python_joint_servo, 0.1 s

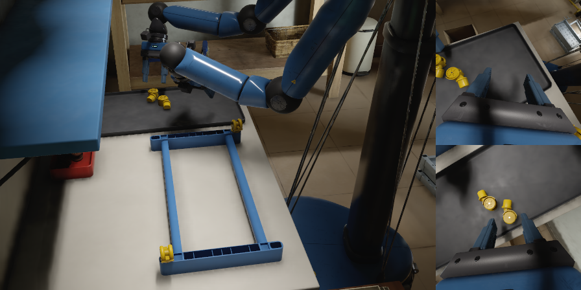R joints 11 33 63 32 -98 89, 628 -200 63, 5 53 -85, 100 -10 0, 53. L joints -20 19 88 42 -105 98, 461 -74 92, -26 -59 -77, -92 40 0, 71. Torso joints 638. Base. Camera 331 1266 801, 5 -82 -56, -100 -5 0
right.servo_j([0.187, 0.569, 1.105, 0.562, -1.706, 1.551])
right.gripper.move(0.053)
left.servo_j([-0.346, 0.326, 1.529, 0.725, -1.831, 1.707])
left.gripper.move(0.071)
torso.move(0.638)
base.move(0.000, 0.000, 0.000)

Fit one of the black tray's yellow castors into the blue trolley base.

right.servo_j([0.171, 0.570, 1.036, 0.558, -1.638, 1.527])
